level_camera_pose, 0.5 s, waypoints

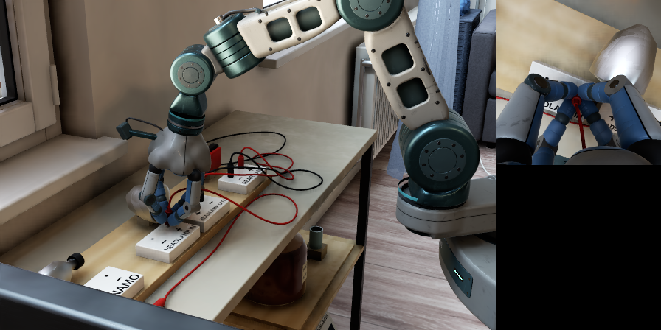R -135 510 1048, -20 98 3, 72 13 68, 7, tips 0 -14 155, 12 0 154, 0 12 154, -14 0 155. Base. Camera 576, 0 37 93, 100 0 0
R466627512480598503572513568007t500500500i500500500m500500500r500500500 B500500500

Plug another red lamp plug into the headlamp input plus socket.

R466627513483598501573512567008t500499500i501500500m500501500r499500500
